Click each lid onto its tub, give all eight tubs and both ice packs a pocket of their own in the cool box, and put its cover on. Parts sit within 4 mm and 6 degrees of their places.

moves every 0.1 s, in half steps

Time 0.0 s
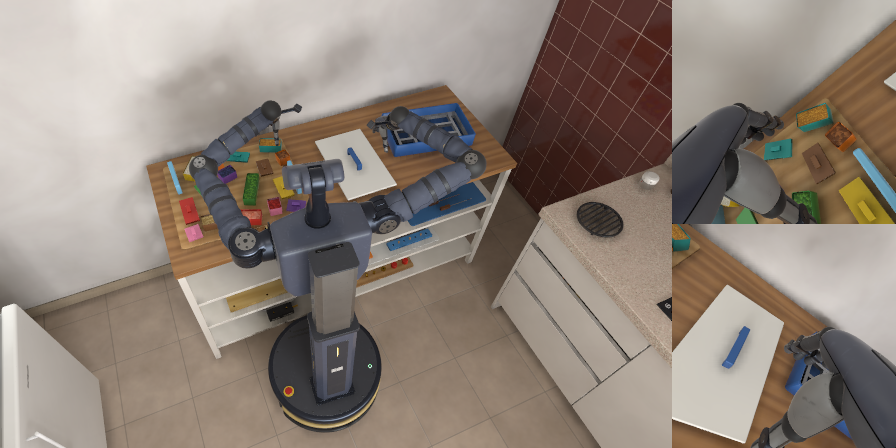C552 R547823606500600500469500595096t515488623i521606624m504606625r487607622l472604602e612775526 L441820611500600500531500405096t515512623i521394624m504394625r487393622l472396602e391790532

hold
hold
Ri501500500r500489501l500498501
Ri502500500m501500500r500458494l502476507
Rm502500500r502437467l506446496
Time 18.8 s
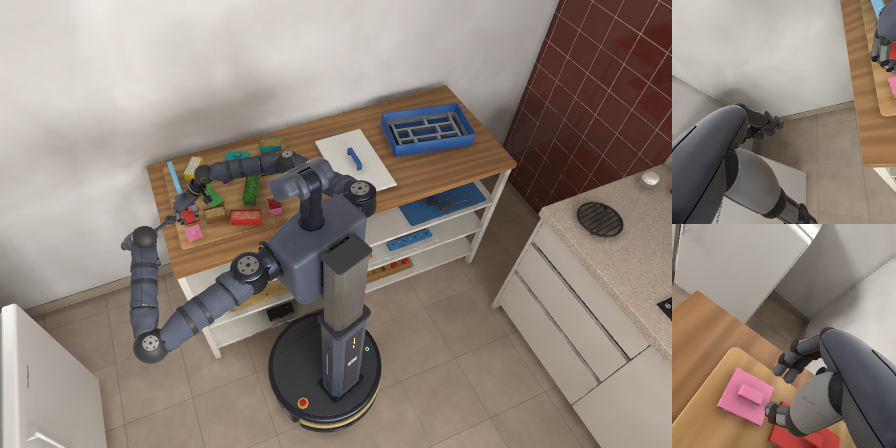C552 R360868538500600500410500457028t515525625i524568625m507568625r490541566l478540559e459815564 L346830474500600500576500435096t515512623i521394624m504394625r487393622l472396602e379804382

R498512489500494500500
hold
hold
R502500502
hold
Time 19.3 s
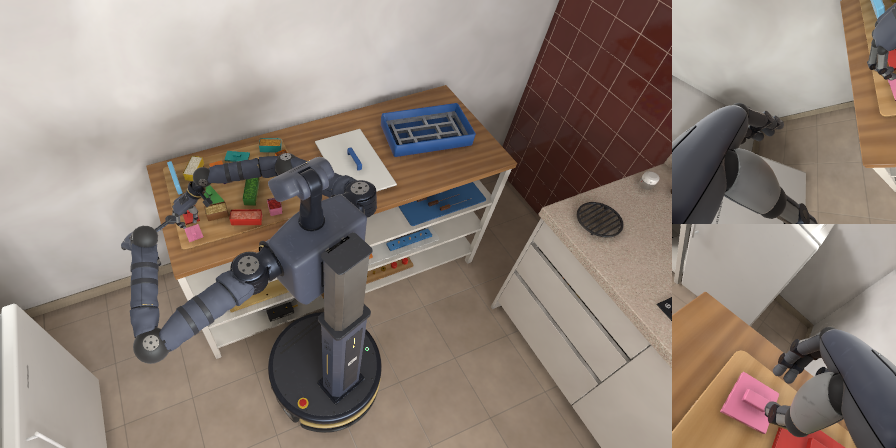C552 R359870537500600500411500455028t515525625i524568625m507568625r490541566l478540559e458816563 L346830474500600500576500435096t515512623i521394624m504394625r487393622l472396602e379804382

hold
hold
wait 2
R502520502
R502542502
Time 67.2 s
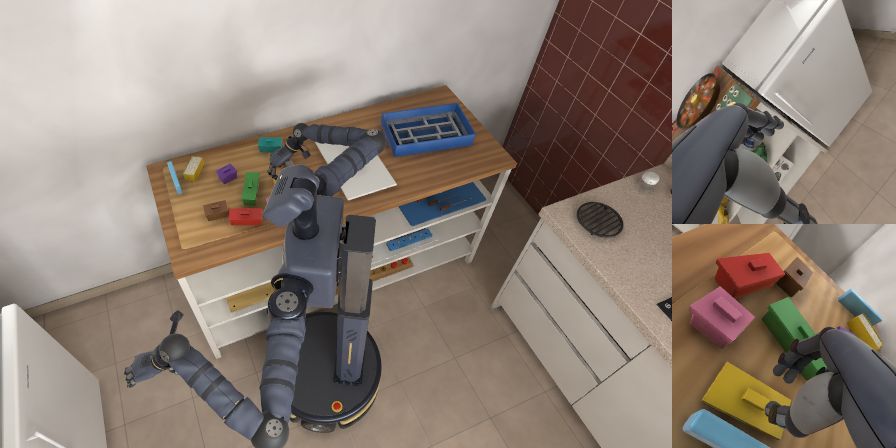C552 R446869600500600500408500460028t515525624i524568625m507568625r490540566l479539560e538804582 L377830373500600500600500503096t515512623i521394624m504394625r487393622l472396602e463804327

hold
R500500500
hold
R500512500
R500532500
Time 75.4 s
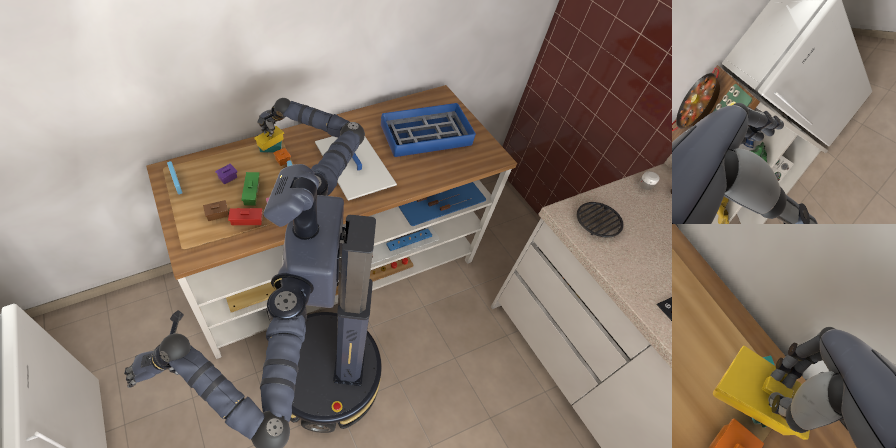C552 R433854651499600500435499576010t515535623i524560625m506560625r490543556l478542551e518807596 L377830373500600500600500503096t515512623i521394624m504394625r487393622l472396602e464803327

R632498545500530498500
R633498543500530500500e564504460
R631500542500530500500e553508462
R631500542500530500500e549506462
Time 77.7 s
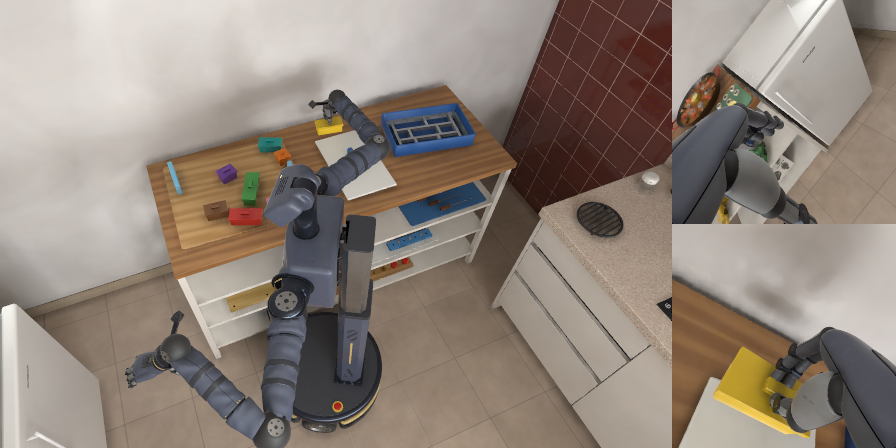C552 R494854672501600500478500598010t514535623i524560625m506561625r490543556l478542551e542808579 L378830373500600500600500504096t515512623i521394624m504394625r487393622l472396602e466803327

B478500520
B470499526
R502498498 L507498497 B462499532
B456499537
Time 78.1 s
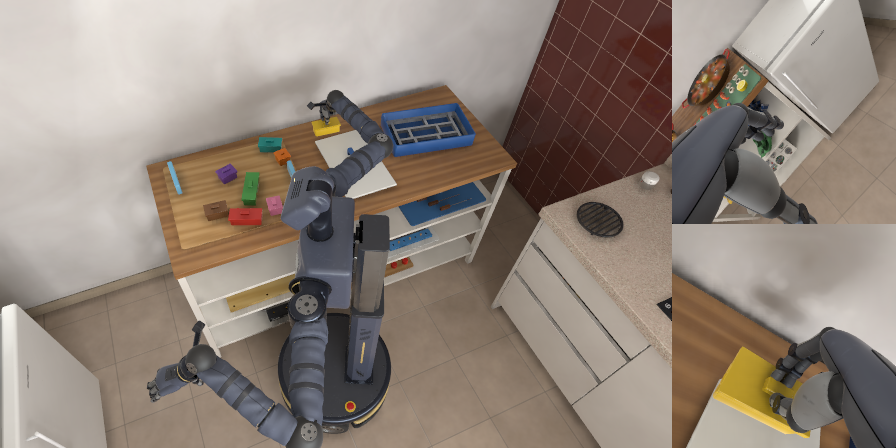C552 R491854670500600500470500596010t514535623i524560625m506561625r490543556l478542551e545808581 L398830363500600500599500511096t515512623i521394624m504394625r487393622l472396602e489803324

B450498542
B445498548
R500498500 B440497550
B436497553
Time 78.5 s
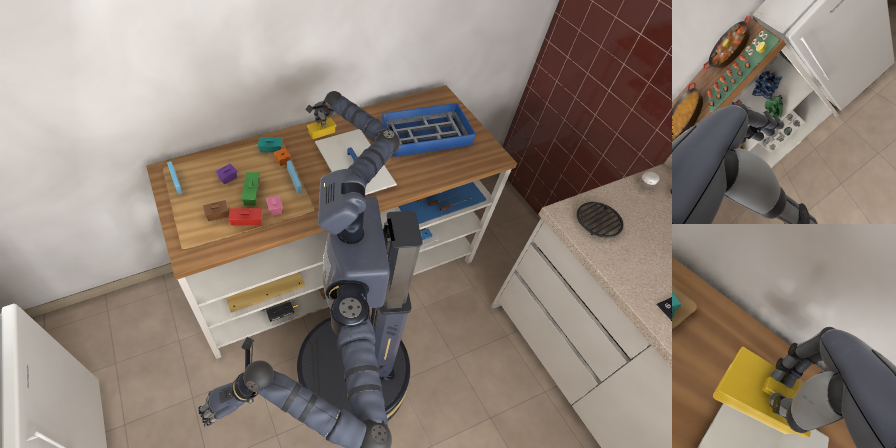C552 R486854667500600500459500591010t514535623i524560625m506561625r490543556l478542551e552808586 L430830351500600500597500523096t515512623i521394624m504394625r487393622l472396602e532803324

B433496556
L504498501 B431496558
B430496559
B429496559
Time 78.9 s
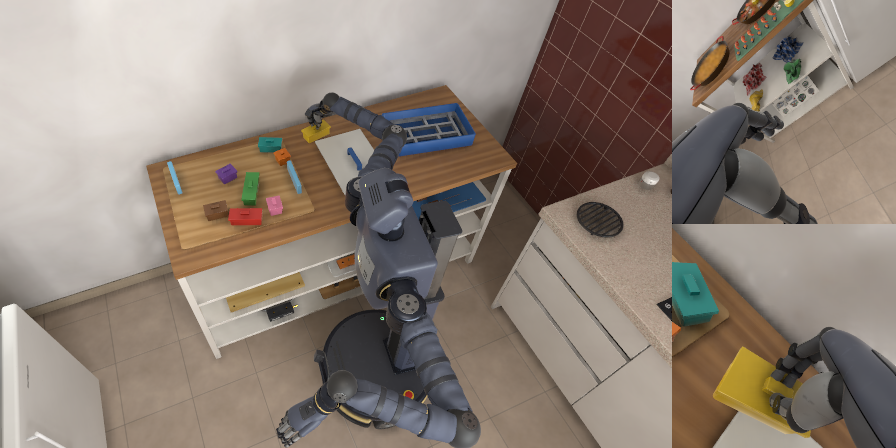C552 R480854661500600500442500582010t514535623i524560625m506561625r490543556l478542551e559808594 L488830340500600500591500542096t515512623i521394624m504394625r487393622l472396602e586803332

Rt503525490i498487495m499487494 B429496559
B430496558
B432496557
L498500500 B434496555
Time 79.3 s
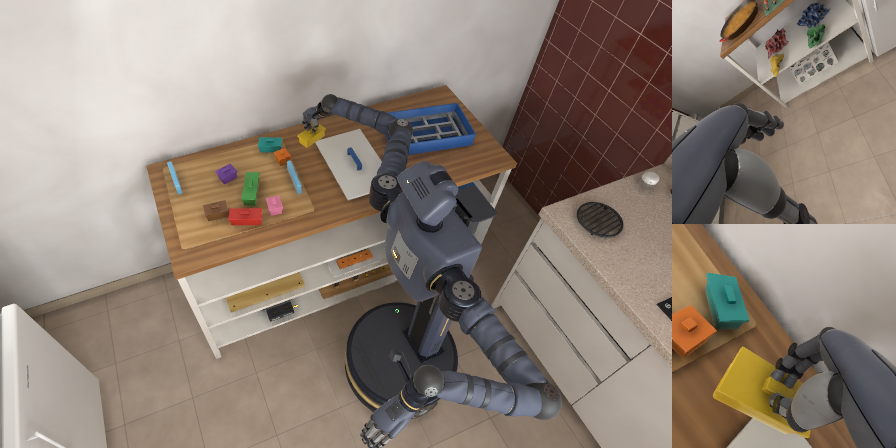C552 R475854654500600500428500570010t514535623i524560625m506561625r490543556l478542551e565808603 L541830341500600500582500557096t515512623i521394624m504394625r487393622l472396602e639803350

B438497551
B443497546
B448497543
B454498539
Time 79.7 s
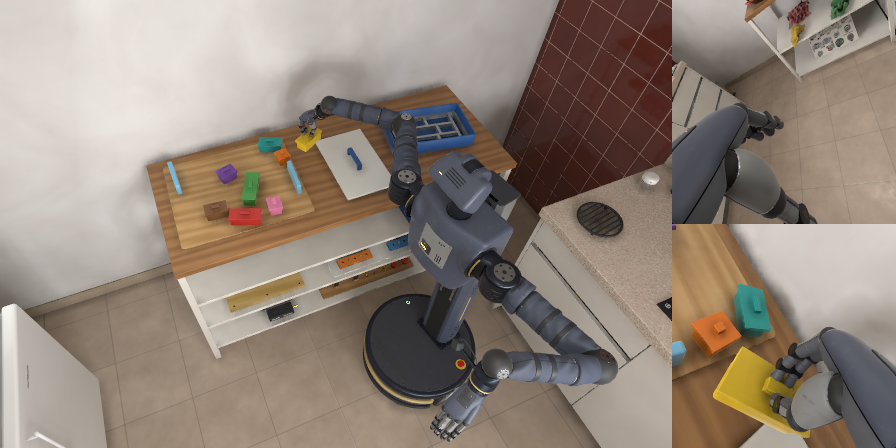C552 R472854649500600500419500558010t514535623i524560625m506561625r490543556l478542551e569808611 L584830348500600500572500569096t515512623i521394624m504394625r487393622l472396602e680803372

B460498532
R500500500 L496502499 B467498527
B474499521
B481499513
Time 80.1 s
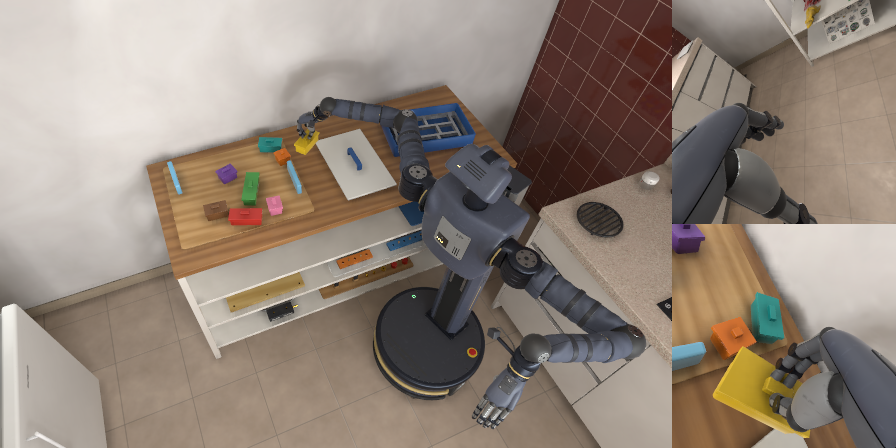C552 R471854645500600500414500551010t514535623i524560625m506561625r490543556l478542551e570808616 L609830356500600499566501575096t515512623i521394624m504394625r487393622l472396602e702803388

R500498500 L494502497 B489499508
R498498500 B496499503
B500499495
B501499484
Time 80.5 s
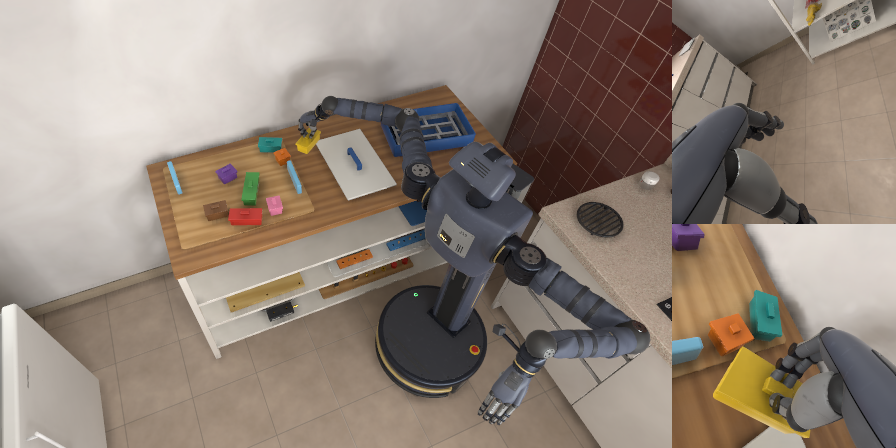C552 R473854647500600500414500551010t514535623i524560625m506561625r490543556l478542551e572808618 L611830357500600500566500575096t515512623i521394624m504394625r487393622l472396602e704803390

B500499472
R505500505 L500498502 B500499461
B500499451
B500499442
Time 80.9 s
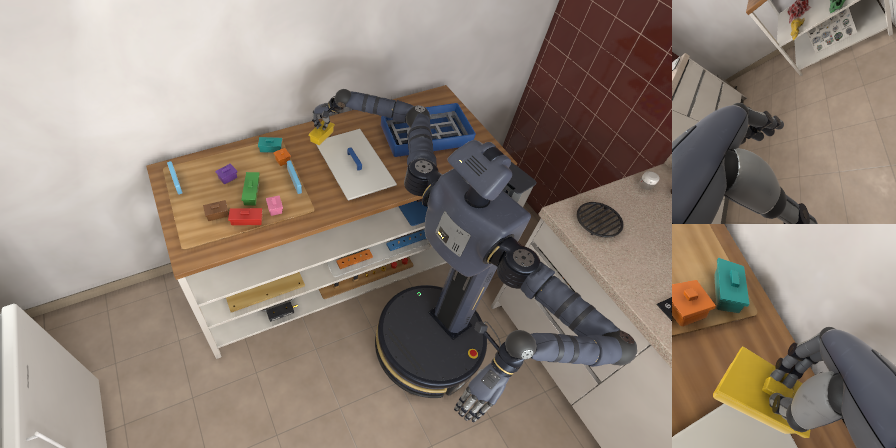C552 R490854663500600500420500560010t514535623i524560625m506561625r490543556l478542551e586808623 L594830360500600500574500567096t515512623i521394624m504394625r487393622l472396602e690803381

R500498498 B500499435
L498500500 B500499429
R502498500 B499499424
B499499422
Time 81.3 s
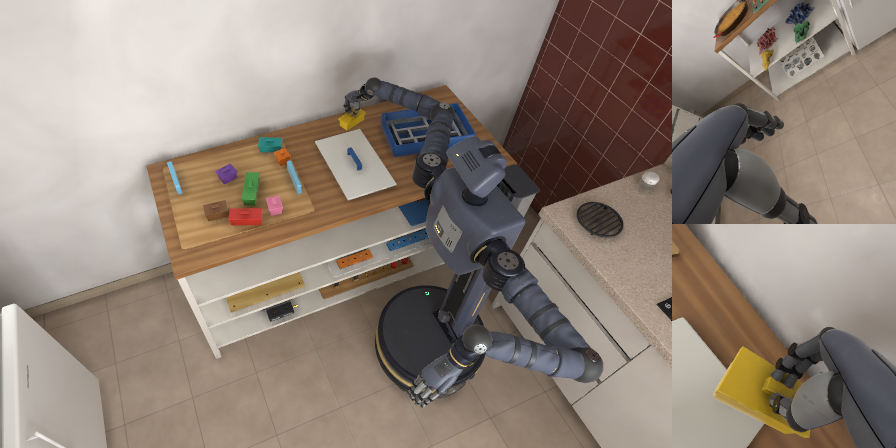C552 R521854684500600500432500573010t514535623i524560625m506561625r490543556l478542551e612808628 L568830367500600500585500553096t515512623i521394624m504394625r487393622l472396602e663803370

B499499421
B499499423
B499499426
B500499430
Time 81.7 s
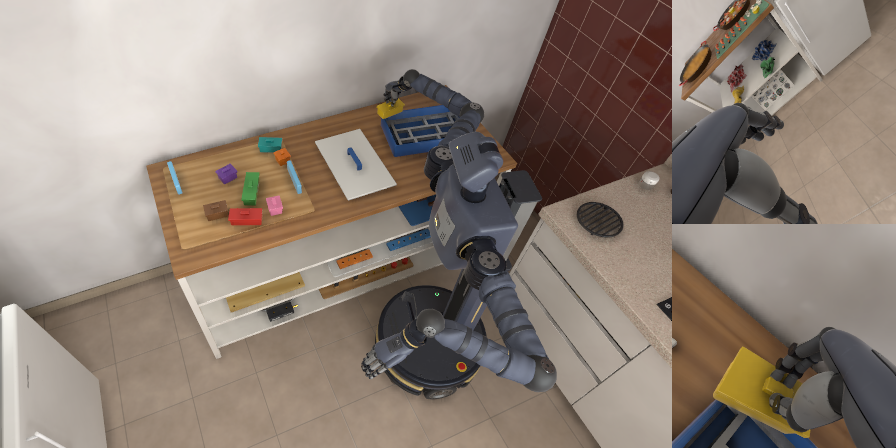C552 R567854704500600500451500587010t514535623i524560625m506561625r490543556l478542551e641808627 L538830384500600500595500532096t515512623i521394624m504394625r487393622l472396602e631803364

B500499437
B499499445
R498498500 B499499454
Rt504526489i497487495 B499499462
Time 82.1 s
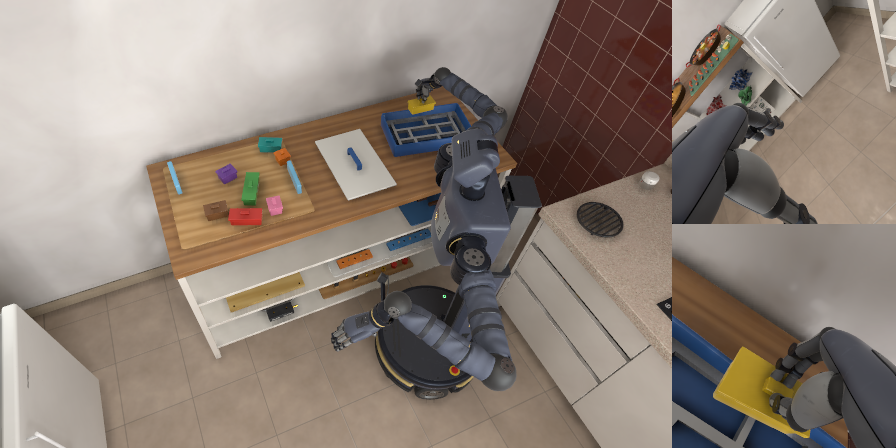C552 R607854711500600500470500595010t514535623i524560625m506561625r490543556l478542551e662808622 L516830404500600500599500512096t515512623i521394624m504394625r487393622l472396602e606803365

R498498500 B499499473
L501500496 B499499485
R496498497
hold
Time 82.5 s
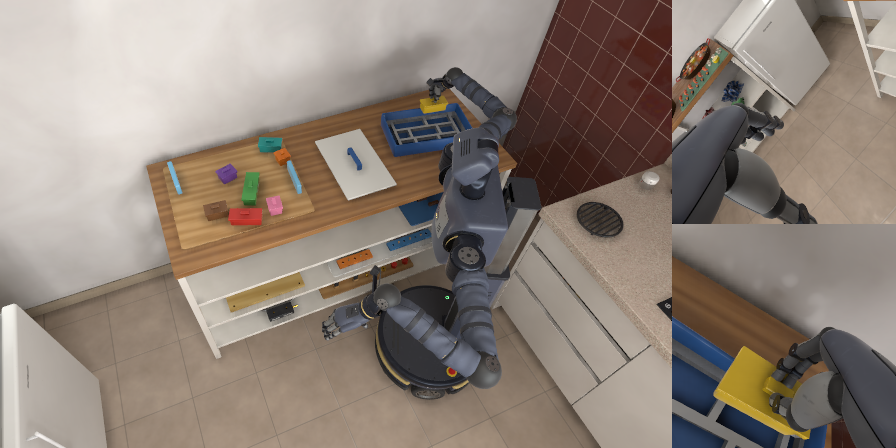C552 R618854712500600500475500597010t514535623i523560625m506560625r490543556l478542551e668808620 L511830409500600500600500507096t515512623i521394624m504394625r487393622l472396602e599803366

L500502498
R500498500
hold
hold
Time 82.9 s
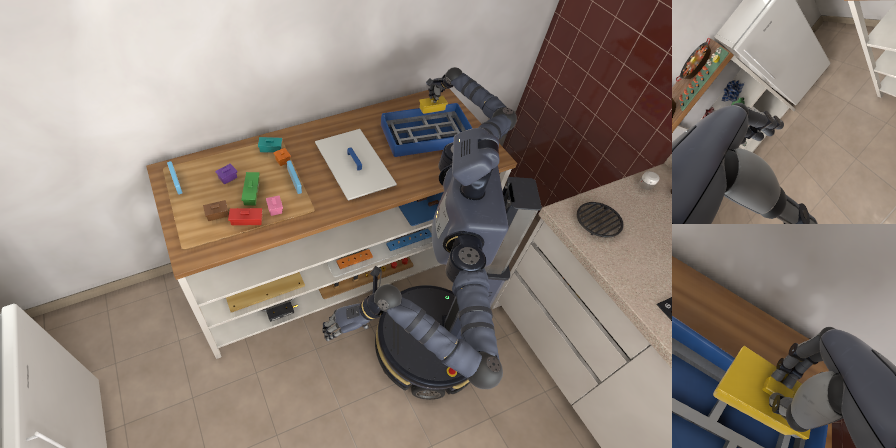C552 R618854711500600500475500597010t514535623i523560625m506560625r490543556l478542551e668808620 L511830409500600500600500507096t515512623i521394624m504394625r487393622l472396602e600803366

hold
R510498514 B500500500
R524498528502502502500
R539504519504504503500
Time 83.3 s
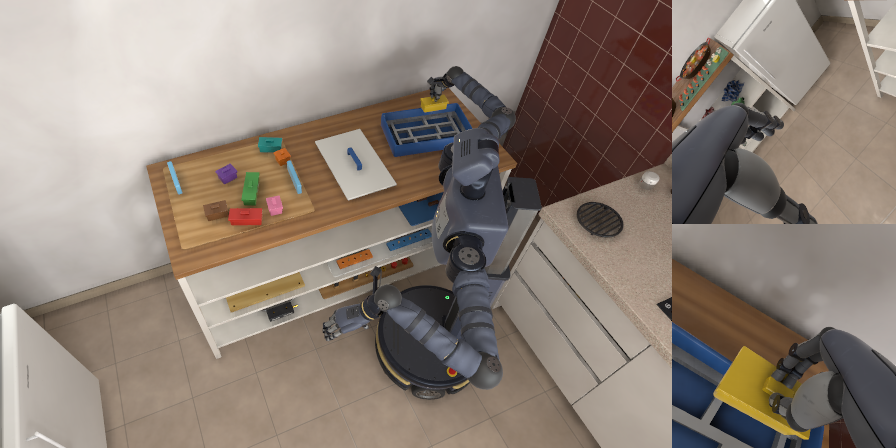C552 R620854715500600500475499597010t514535623i523560625m506560625r490543556l478542551e667808621 L511830409500600500600500507096t515512623i521394624m504394625r487393622l472396602e600803366

R549510498504504503500
R538512478504502503500
R518512467
R504508476
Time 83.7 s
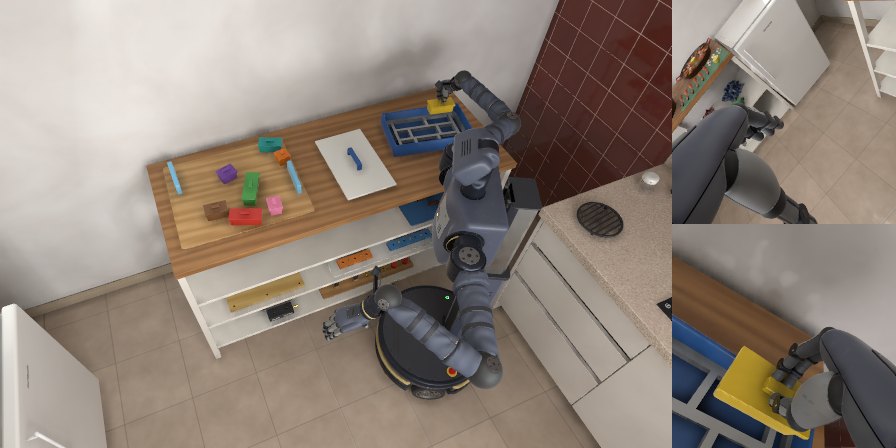C552 R628857711498600503477497597010t514535623i523560625m506560625r490543556l478542551e673810616 L511830409500600500600500507096t515512623i521394624m504394625r487393622l472396602e600803366

R499502492
R500500500
hold
Rt502525489m500488495
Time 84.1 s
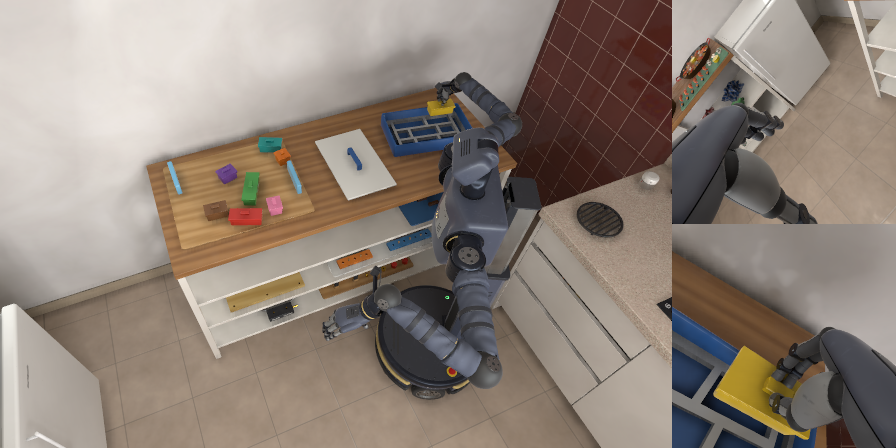C552 R628857711498600503477497597010t514535623i523560625m506560625r490543556l478542551e673810615 L511830409500600500600500507096t515512623i521394624m504394625r487393622l472396602e600803366

hold
R500498498
R502498500
hold
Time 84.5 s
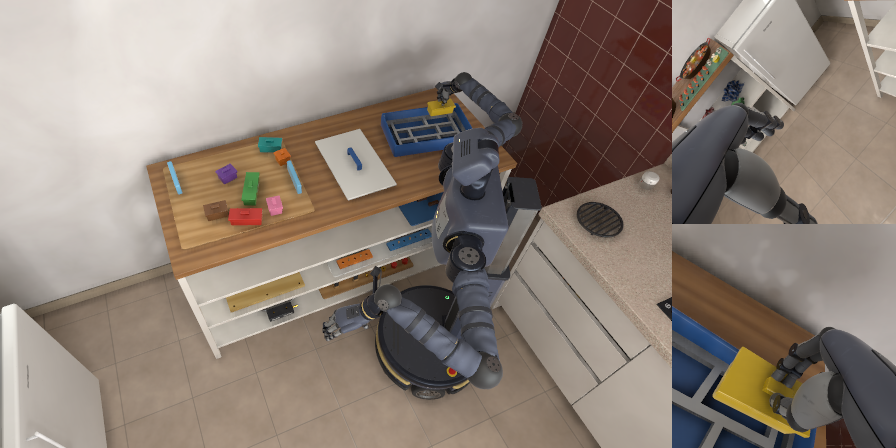C552 R628857710498600503477497597010t514535623i523560625m506561625r490543556l478542551e673810615 L511830409500600500600500507096t515512623i521394624m504394625r487393622l472396602e600803366

hold
hold
R498520498502504500500
R498542498502508500500
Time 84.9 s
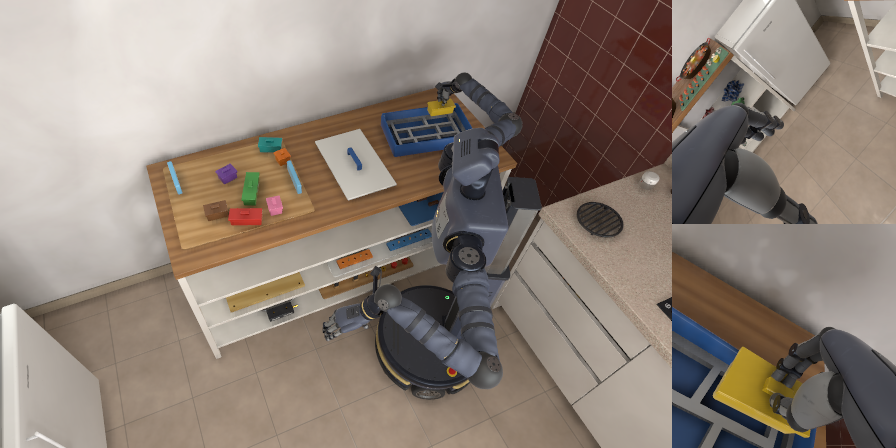C552 R628859710498600503478496598010t514535623i523560625m506561625r490543556l478542551e673811615 L511830409500600500600500507096t515512623i521394624m504394625r487393622l472396602e600803366

R500550498
R500544500
R500534500
R498524498
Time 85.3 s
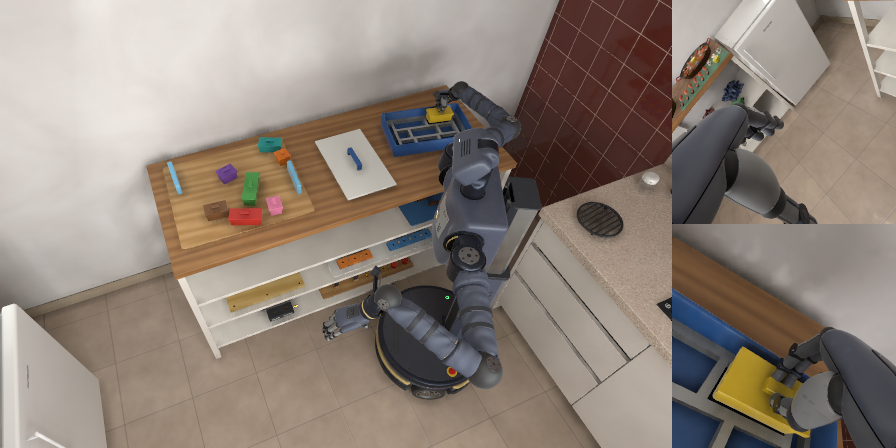C552 R628869710498600503480496598010t514535623i523560625m506561625r490543556l478542551e673814615 L511830409500600500600500507096t515512623i521394624m504394625r487393622l472396602e600803366

R500520498
R500518500
R500518500
R500514500
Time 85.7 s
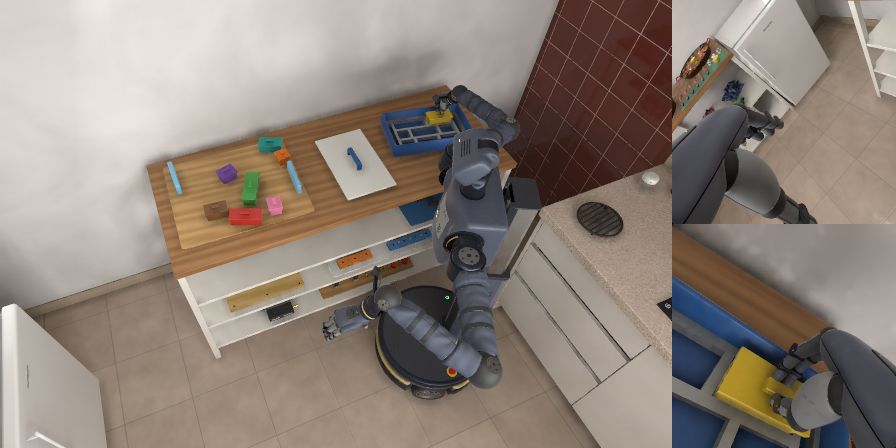C552 R628873710498600504480496598010t514535623i523560625m506561625r490543556l478542551e672816615 L511830409500600500600500507096t515512623i521394624m504394625r487393622l472396602e600803366

R500506500
hold
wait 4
Rt502513496i499493498m500493497
Rt500500499i500499500m500499500
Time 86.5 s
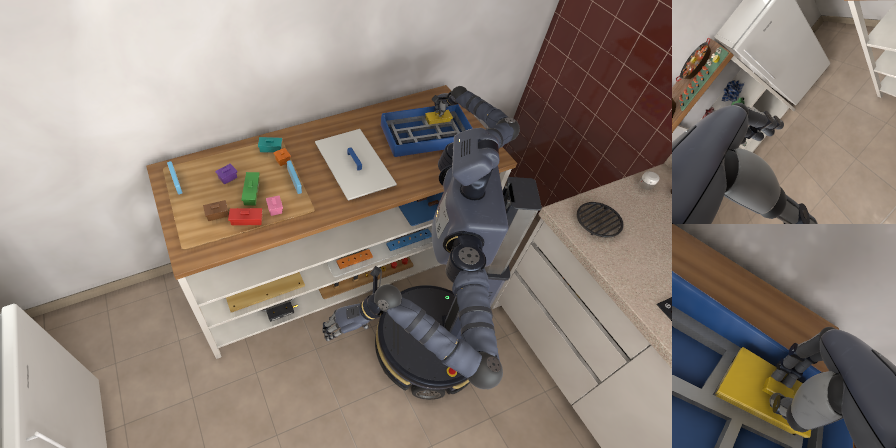C552 R628874710498600503480496598010t514535623i523560625m506561625r490543556l478542551e672816615 L511830409500600500600500507096t515512623i521394624m504394625r487393622l472396602e600803366

R500496500t500498500i500501500m500501500
R500492500t500498500i500503500m500503500
R500476498t500498500i500504500m500504500
R497462495t500498500e505490497
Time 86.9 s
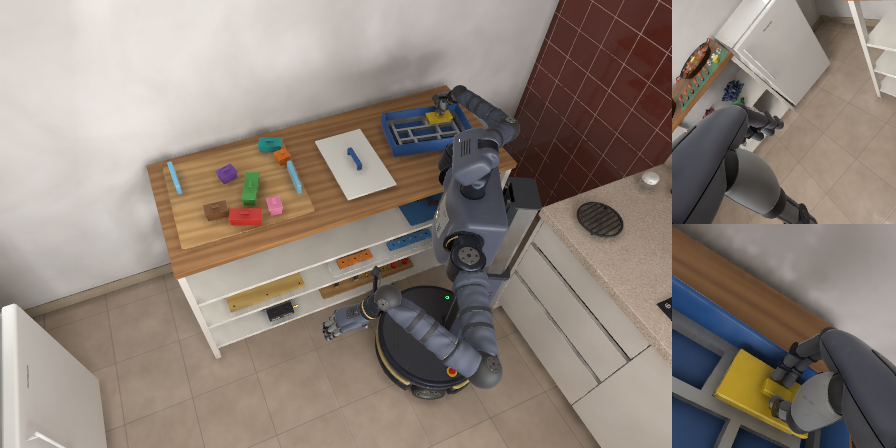C552 R628872710498600504480496598017t514532623i523564625m506564625r490543556l478542551e673815615 L511830409500600500600500507096t515512623i521394624m504394625r487393622l472396602e600803366

R478458488500494498500t500496500r500499502l500499501e502492498
R453462478500486498500t501497501m500501500r500498506l500499503e502488498
R423478463500478500500t501497501r500498504l500499503
R399494448500470500500i501501500r500497504l501499505
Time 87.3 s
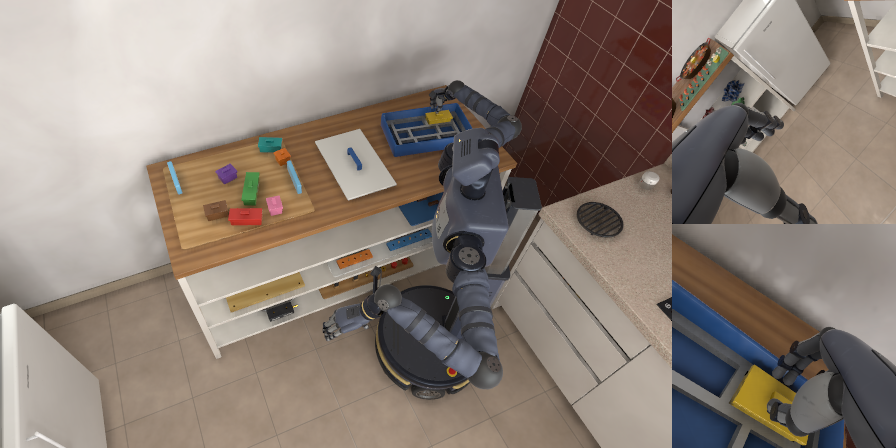C552 R618864705499600504471496596022t514528624i523565625m506566625r490541560l478540554e673813615 L511830409500600500600500507096t515512623i521394624m504394625r487393622l472396602e600803366

R386500442500466498500r500498504
R382500440498466498500l500500503e480502521
R380500439498466500500r500500502l500500502
R380500439498466500500r500500502
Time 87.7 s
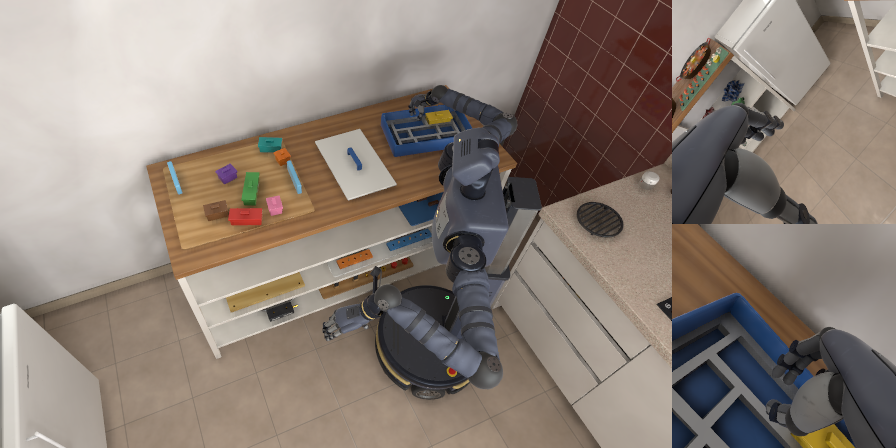C552 R596864694499600503451497587024t514527624i524566625m506566625r490539564l478540558e669812619 L511830409500600500600500507096t515512623i521394624m504394625r487393622l472396602e600803366

R379500437498466500500
R379500437500466500500r500501501l500500501e453498541
R377500437500466500500r500501501e444502543
R377498435498466500500e438498544
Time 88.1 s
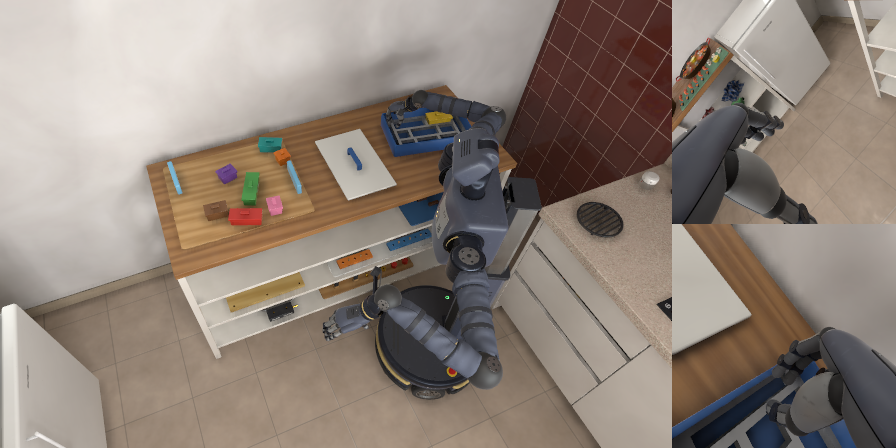C552 R567864678499600503428497569024t514527624i524566625m506566625r490540566l478540559e658811628 L511830409500600500600500507096t515512623i521394624m504394625r487393622l472396602e600804366

R378498433498466500500l501499500e428496545
R378500431500466500500
R378500429500466500500
R378500429500466500500
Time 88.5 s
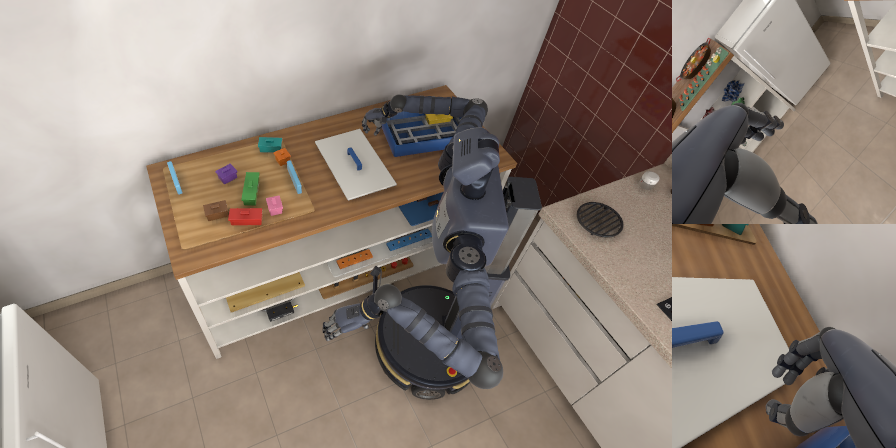C552 R540864663499600502412498548024t514527624i524566625m506566625r490540566l479539559e641809638 L511830409500600500600500507096t515512623i521394624m504394625r487393622l472396602e600803366

R379500427500466500500
R381500425498466500500
R383500425498466500500
R383498425500466500500
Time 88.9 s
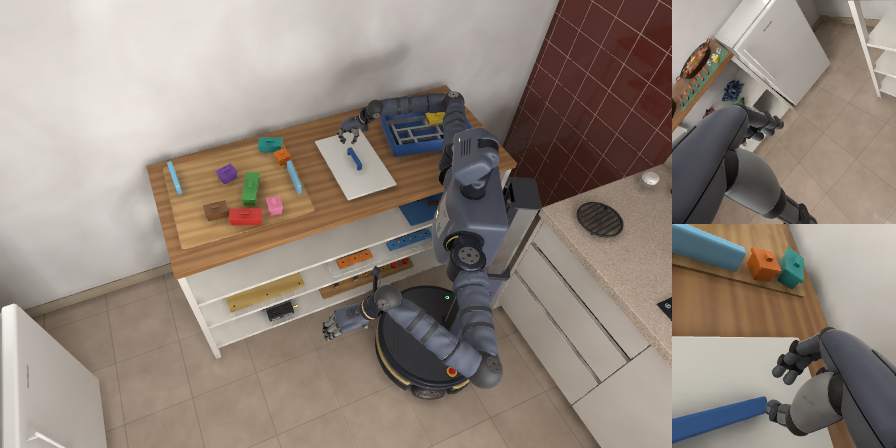C552 R514864647500600501403500524024t514527624i524566625m506566625r490540566l479539559e617806643 L511830409500600500600500507096t515512623i521394624m504394625r487393622l472396602e600803366

R385498426500466500500
R385498424500466500500
R387500424500466500500e382490480 Le500502500
R389500424500466502500e381492470
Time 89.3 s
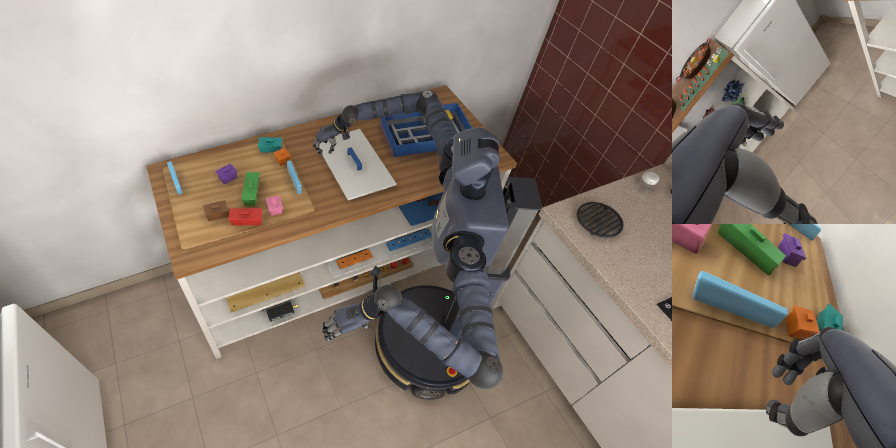C552 R489865630501600501400501498024t514527624i524566625m506566625r490540566l479539559e591804641 L511830409500600500600500507096t515512623i521394624m504394625r487393622l472396602e600803366

R389498426500466502500e383498460
R393500427500466500500e385502448
R404502433500470500500
R420504446500476502500
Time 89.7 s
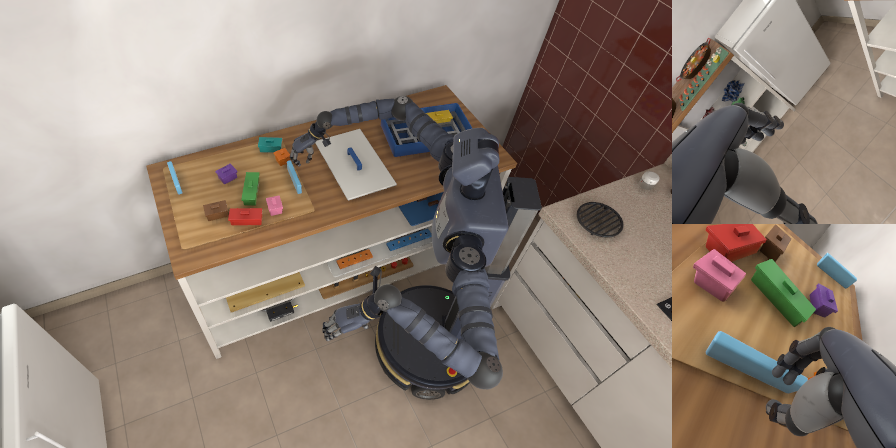C552 R465864614501600500404501474024t514527624i524566625m506566625r490540566l479539559e566804630 L511830409500600500600500507096t515512623i521394624m504394625r487393622l472396602e600804366

R449510465500484502500
R474516483500492502500
hold
R500504500
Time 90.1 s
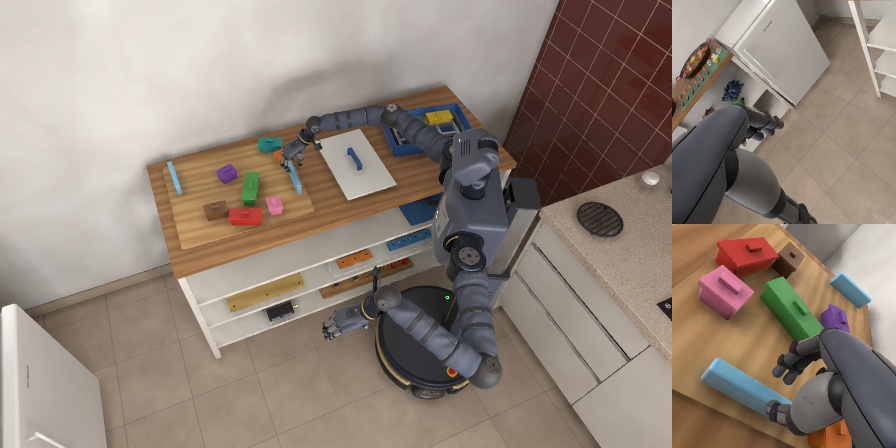C552 R458867609500600500406500466024t514527624i524566625m506566625r490540566l479539559e558807624 L511830409500600500600500507096t515512623i521394624m504394625r487393622l472396602e600804366

R502500500500500500500
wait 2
R500500500
hold
R500500502
